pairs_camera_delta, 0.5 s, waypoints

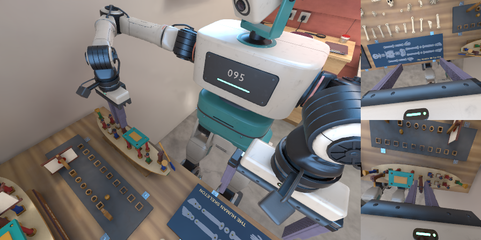R -227 8 648, -4 69 72, -77 -48 42, 21. L 153 183 353, -3 69 72, -78 -47 42, 128. Base. Camera 644, 3 -69 -72

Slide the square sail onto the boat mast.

R: position x=-51 y=-30 z=-67 rotation rx=+0.0 ry=+0.5 rz=-0.8 grip=+8 | L: position x=+0 y=-1 z=+0 | base forward=+0 left=+0 turn_left=+0.0
